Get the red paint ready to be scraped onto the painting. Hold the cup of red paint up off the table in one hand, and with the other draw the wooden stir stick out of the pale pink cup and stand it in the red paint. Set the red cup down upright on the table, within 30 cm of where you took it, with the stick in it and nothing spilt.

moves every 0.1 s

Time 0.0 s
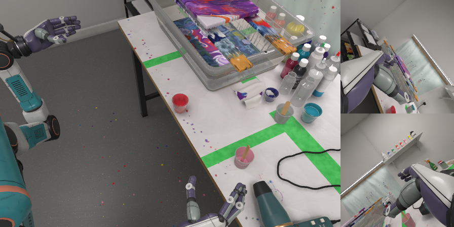C554 R531650304529494595588463470093t515490622i521603619m504605623r487605619l472601598e462729231 L426630424599490490490494401093t515510622i521397619m504395623r487394619l472399598e384715386

hold
R501500501t500504500i500497501m500496500r500496500l500498501 L502501499500500501500t500496500i500503501m500504500r500504500l500502501
R503502502499499500500t500507500i500494502m500493500r500493500l500495503 L506504499501500502500t500495500i500504501m500505500r500505500l500503502
R505504504498498500500t500510500i500491503m500490500r500490500l500493504 L512509498501501504500t500495500i500504501m500505500r500505500
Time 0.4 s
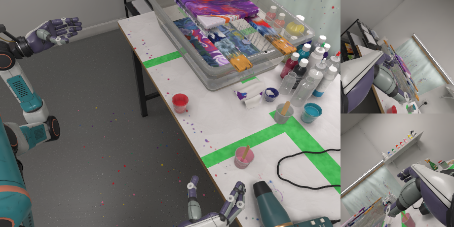C554 R532650305528495596589463472089t515496622i521599620m504600623r488600620l472598600e463729231 L428632423599493490490495401091t515506622i521400620m504399623r488399620l472401600e384715385

R507505505497497501500t500510500i500490503m500489500r500490500l500493503 L518513497501501506500m500503500r500503500
R510507507496496501500t500511500i500490502m500489500r500490500l501493503 L523518496502502508500l500502501
R513509509495496501500t500511500i500489501m500489500r500490500l501493503 L528521495502502509500
R515511512495495501500t500510500i500489501m500489500r500489500l500494502 L531523495502502510500i500501501
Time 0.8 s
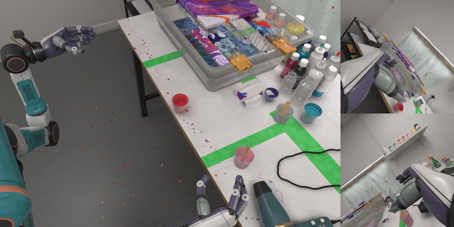C554 R536654308523501597591463479061t515509622i521585623m504586623r488586620l472589604e468726226 L439641421599505487487496401087t515504622i521401620m504401623r488401620l472403601e383718382

R516512513494494501500t500507500i500489500m500489500r500489500l500493502 L533524495503502510500
R518513513493494501500t500506500i500490500m500490500r500489500l500492502 L534525494503502511500
R519514514493493502500t500505500i500492500m500495500r500495500l500493502 L534526494502502511500
R519515515493493502500t500506500i500498500m500495500r500495500l500493502 L534525495502502511500
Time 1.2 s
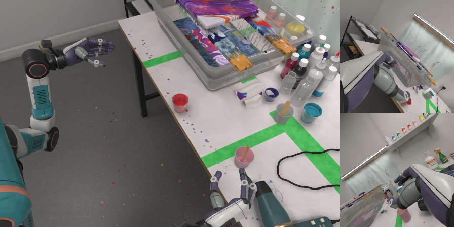C554 R543660314514510599593464491043t515516622i521574623m504575623r488576620l472581607e477720220 L452651419597520485485498401087t515504622i521402621m504401623r488401620l472403601e383719380

R519515515493493501500t500507500i500498500l500498500 L534525495503502511500
R520514515493493501500t500502499i500495499m500497499l500497500 L534525494503503511500
R520514515493493502500t501517495i499487498m500493498l500497500 L534525494503503511500
R520514516493493502500t500501500i500501500m500501500 L534525494503502511500
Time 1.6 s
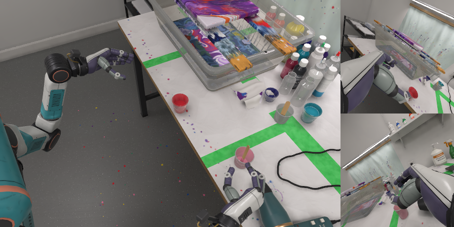C554 R553668322501522598594466506024t516528620i521565622m504569622r488573620l472575607e487710216 L469665416591538482481500402087t515504622i521402621m504401623r488401620l472403601e384719381

R519514516493493502500t500506499i500499500m500499500 L534525495502502511500
R519514515493493501500t499494502i500506501m500503501l501498500e524472496 L534525495502502511500
R518514514493494501500e522472499 L534525494503502511500
R517513512493495501500e519477503 L534524494503502511500
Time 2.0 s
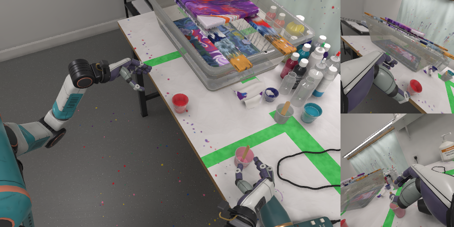C554 R560674327492531595593469518031t515525622i521571623m504571623r488573620l473573607e498699215 L483675414583552481478500402087t515504622i521402621m504401623r488401620l472403601e388716384

R515511512494495501500 L532523495502502510500
R513510510495495501500 L529521495502502509500
R510506508496496501500 L525518495502502508500
R507504505497498501500 L519514496502501506500
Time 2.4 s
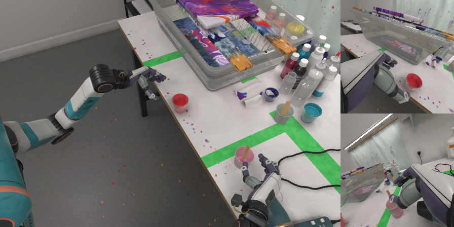C554 R566679332484538591592472527033t515523622i521571623m504572623r488573620l473573607e504692218 L496686411574565481475500403087t515504622i521402621m504401623r488401620l472403601e396714387

R505504505498498500500 L513509498501501504500
R503502503 L507504499
L502501500500500501500
hold
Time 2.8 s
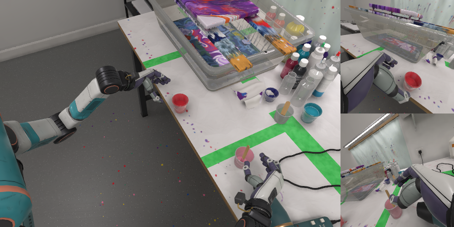C554 R567680333483539591592473529033t515523622i521571623m504572623r488573620l473573607e505691220 L499688411571567481475500403087t515504622i521402621m504401623r488401620l472403601e399714387

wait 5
L499499500
hold
hold
L500500499
R499501503 L502501499
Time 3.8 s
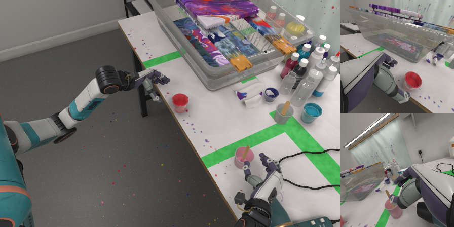C554 R567680333483539591592472529033t515523622i521571623m504572623r488573620l473573607e505691220 L499688411571567481475500403087t515504622i521402621m504401623r488401620l472403601e399714387

R499502506 L506504498t500499500i500502500m500502500r500501500l500499500
R499504510 L511508497t500495500i500505501m500505500r500504500l500501501
R498505513499500501500 L516512495i500502501m500505500r500504500
R496505516 L518514494t500495500i500502501m500505500r500504500l501503501
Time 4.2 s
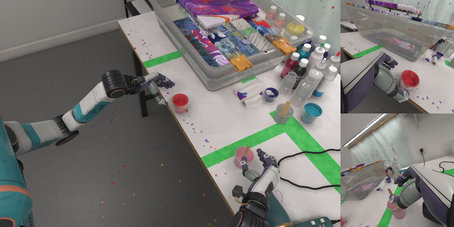C554 R567682338483539590592473529033t515523622i521571623m504572623r488573620l473573607e505692224 L503692410571568481475500403079t515500622i521406622m504405623r488404620l472404601e401715385

R497506516t500502500i500497500m500498500r500497500l500496501 L522516494t499500500i500503501m499500500r500503500l501504502
R498507515t500505500i500496500m500495500r500495500 L523516494t500496500i500506501m500501500
R499506514t501506499m500499500 L520514494t500499500i500501500m500501500r500501500l500497499
R499503511t500501500m500499500l500502500 L513509496t500497500i500502500m500505500r500503500l500499500
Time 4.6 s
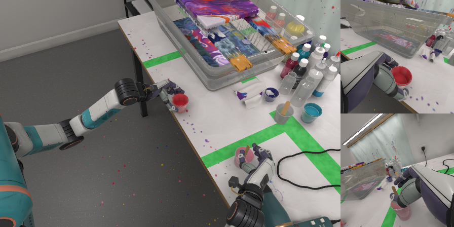C554 R566685345483539590592474529025t515528622i521568623m504569623r488568620l473569608e505694230 L514700407571568481474500403073t515497622i521409622m504408623r488407620l472406602e407717381

R498501507t500501500i500498500l499500500 L507505497t500496500i500504501m500505500r500504500l500502501
R499501504t501505499i500496499m500497499 L503502500m500505500r500504500
R499501503t501500500i500499500m500499500l500502500 L500500501t500496500r500504500l500504502
Rt500499500i500501500m500499500l501500500 Lt500497500m500502500l500504502
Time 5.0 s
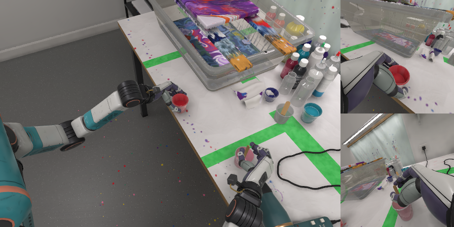C554 R565685347483540590592474529022t516530621i521565623m504567623r488568620l472571608e505694231 L515700407571567481475500403064t515493622i521414623m504413623r488412620l472410604e408717380

Lr500505500l500506502
R500499500l500498500 Lt500501500i500499500m500501500r500501500l500501500
R500499499 Lt500499500i500502500m500505500r500503500l500502501
Lt500496500r500505500l500502501
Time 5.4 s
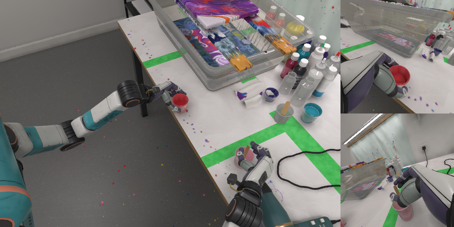C554 R565685347483540590592474529024t515528622i521567623m504567623r488568620l472569608e505694232 L515700407571567481475500403060t515491622i521415623m504416623r488416620l472413605e408717380

Li500502500m500505500l500501500
L499500500t500496500i500502500m500505500r500505500l500503501
Lt500497500i500503500m500505500r500505500l500504501
Lt500501500m500505500r500505500l500505501
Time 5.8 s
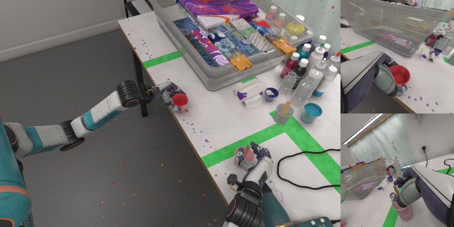C554 R565685346483540590592474529024t515528622i521567623m504567623r488568620l472569608e505694231 L515700407571567481475500403054t515488622i521417623m504421623r488423620l472418606e408717380

L500499500t500498500i500499500m500501500r500501500l500505501
Lt500492499i500499500
Lt500487498i500503500m500502499
Li500505500m500504499
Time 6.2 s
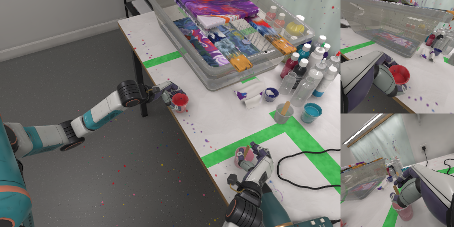C554 R565685346483540590592474529024t515528622i521567623m504567623r488568620l472569608e505694231 L515700407571567481475500403052t515485622i521417623m504420623r488423620l472422607e408717380

Lt500489499i500508500m500507499r500501500l500501500
Lm500508499r500502500l500502500
hold
Lt501488498i500505500
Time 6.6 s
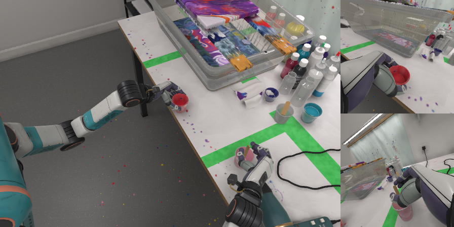C554 R565685346483540590592474529024t515528622i521567623m504567623r488568620l472569608e505694231 L515700407571567481475500403050t515486622i521419623m504422623r488425620l472424607e408717380

hold
R499499501
hold
hold
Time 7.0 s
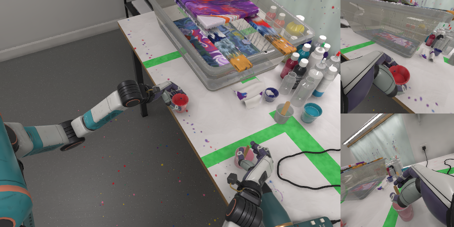C554 R565685347483540590592474529024t515528622i521567623m504567623r488568620l472569608e506694232 L515700407571567481475500403050t515486622i521419623m504422623r488425620l472424607e408717380

hold
R499499498 L499499498
hold
R499499499
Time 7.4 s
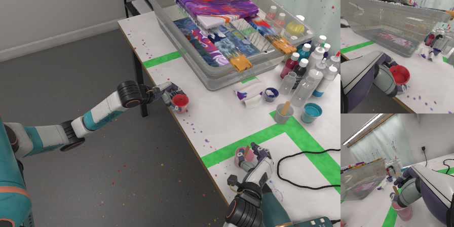C554 R565685346483540590592474529024t515528622i521567623m504567623r488568620l472569608e505695231 L515700406571567481474500403050t516485622i521419623m504422623r488425620l472424607e408718380

R499500502
R500500502t500502500i500497500m500497500r500495500 L500497501
R500500501t500504500i500495499m500496500r500494500l500498500 L500493500
R500499501i500494499m500496500r500494500 L501487498
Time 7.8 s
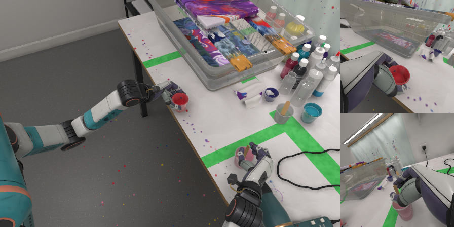C554 R565686347482540590592474529018t515531622i521563623m504564623r488563620l472568608e505694232 L515699407571567481475500403050t516485622i521419623m504422623r488425620l472424607e408717381

R499498500t500503500m500496500r500494500 L504481496
R500499498t500503500i500499500m500496500r500494500l500499500 L513479489500501500500
Rt500503500m500496500r500494500l500496500 L520482483500502500500
Rt499503500i500499500m500496500r500494500l500492500 L524486481500502500500
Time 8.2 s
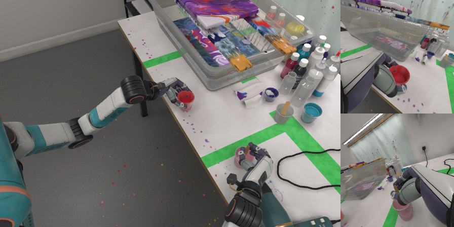C554 R565685347483540590592474529011t516534622i521561622m504559623r488555620l472565608e505695232 L521691401571567480473500404050t516485622i521419623m504422623r488425620l472424607e417714381

R500500500t499503500m500496500l500492500 L526491480500502500500
Rt500503500m500496500l500492499 L528493478500502500500
Rt500504500i500499500m500496500l500493499 L527494478500502500500
Rt500504500m500496500 L527494478500503499500e522492492
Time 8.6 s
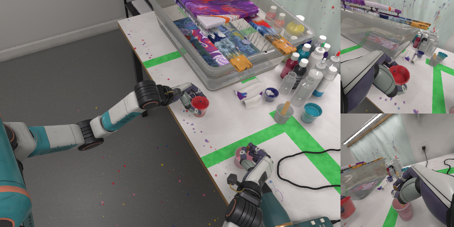C554 R565685347483540590592474529003t515538622i521559622m504554623r488552620l472554607e505695232 L533688392570568478470500405050t516485622i521419623m504422623r488425620l472424607e428711377

Rt500504500i501498499m500496500 L527493478e522491492
Rt500504500i501496499 L525493479500502500500
R500500499t500500501i501500500 L523495481500502500500
Rt500501499i500506501l500501500 L518496486
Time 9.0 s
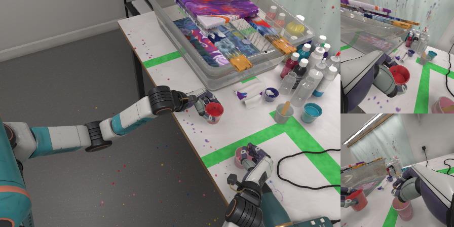C554 R565685346483540590592474529001t515540623i522558622m504552623r488552620l472553607e505694232 L544686383570567475467500406050t516485622i521419623m504422623r488425620l472424607e438708373

Rt501506498i499504501m500498499 L511496491500501500500
Rt501511496i499499500m500497499 L505497495
Rt501511495i499496499m500496498
Rt500508496i500495499 L500500499
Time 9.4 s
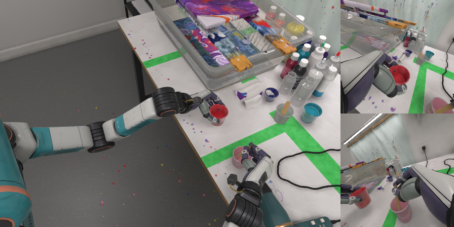C554 R566686346483540590592474529000t516544621i521561622m504552623r488552620l472554607e505694231 L546685381569567475466500406050t516485622i521419623m504422623r488425620l472424607e441706371

Rt500508497i500495499m501493497r500499500l501499500 L500500500
hold
hold
Rt499509496
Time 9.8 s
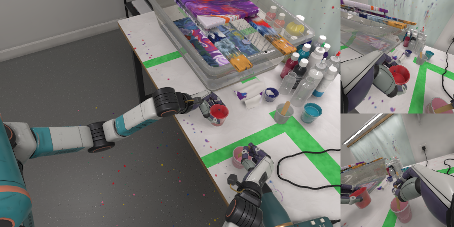C554 R565685346483540590592474529000t516543621i521560622m504551623r488551620l473553607e505694231 L547685381569567475466500406050t516485622i521419623m504422623r488425620l472424607e441706371

R499498500 L499499501
hold
L499499501
hold
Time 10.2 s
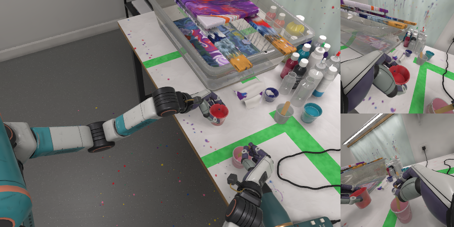C554 R565685346483540590592474529000t516544621i521560622m504551623r488551620l473553607e505694231 L547685381569567475466500406050t516485622i521419623m504422623r488425620l472424607e441706371

Lt499488498m501506499
R500499500
R501494499
R502488499 L498499500
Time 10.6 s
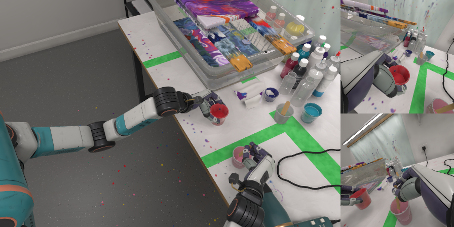C554 R566684347483540590592474529000t516544621i521560622m504551623r488551620l473553607e506694232 L547685382569567475467500406050t514485622i521419623m504421623r488425620l472424607e441706372

R503480497
R506475496 L499499499
R508470496e509483500 L501500498
R506466498t498508497m500493497 L501499499t502489498i499505500
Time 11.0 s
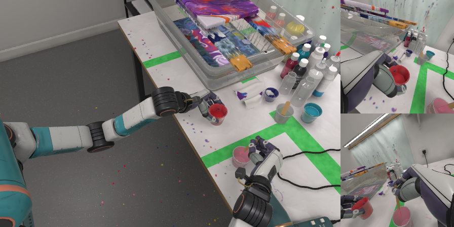C554 R569672346483540590592474529000t516544621i521560622m504551623r488551620l473553607e509689232 L546685382569567475466500406050t514485622i521419623m504421623r488425620l472424607e440706372

R502462502499500500500 L501498499
R498459507498499500500
R494460516497499500500
R489466525497499500500
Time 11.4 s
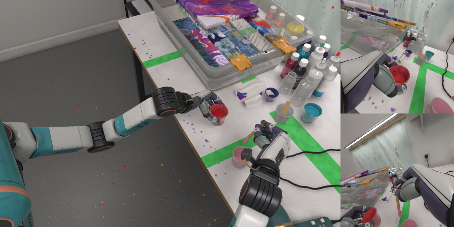C554 R567656350482542589592475531000t516543621i521560622m503551623r488551620l473553607e513680237 L546685381569567475466500406050t516485622i520419623m504421623r488425620l472424607e441706371

R484475535496499500500 L499500500
R481484541495499500500
R479492544495499500500e502486535
R479497543496499499500e500488534
